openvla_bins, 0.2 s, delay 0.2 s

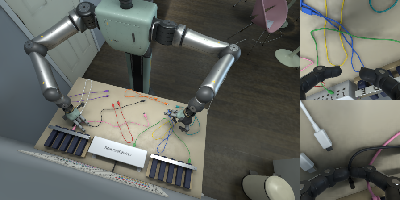R -514 149 975, -7 59 80, 83 48 -28, 0, tips 0 -10 128, 23 88 139, 0 6 131, -23 93 137. L 172 159 861, -25 58 78, 58 73 -36, 25, tips 0 23 129, 23 -103 129, 0 -20 131, -23 -103 129. Base. Camera 966, 5 -46 -89

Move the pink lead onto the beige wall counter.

119 119 119 115 144 115 0 128 128 128 128 128 128 128 128 128 128 128 128 128 128 128 128 128 128 51 128 128 128 128 128 128 128 128 128 128 128 128 128 128 128
